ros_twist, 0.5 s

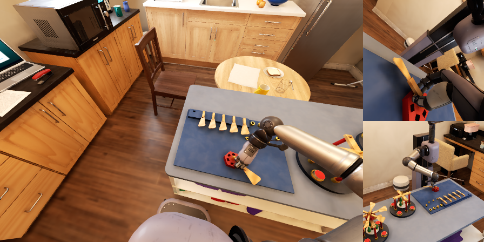R 359 -186 50, 3 8 -100, -88 48 1, 16, tips 13 24 105, 20 54 105, 4 52 105, -9 36 47. Base. Camera 122 15 606, 58 14 -81, 23 -97 0

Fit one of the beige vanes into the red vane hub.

twist: {linear: {x: -0.015, y: 0.022, z: 0.039}, angular: {x: 0.00, y: 0.00, z: 0.00}}
gripper: {position: 0.016}
thumb: {thumb_x: -0.002, thumb_y: 0.002, thumb_z: 0.000}
index: {index_x: 0.000, index_y: 0.000, index_z: 0.000}
middle: {middle_x: 0.002, middle_y: 0.000, middle_z: 0.000}
ring: {ring_x: 0.000, ring_y: -0.002, ring_z: 0.013}
cmd_vel: {linear: {x: 0.000, y: 0.000}, angular: {z: 0.000}}
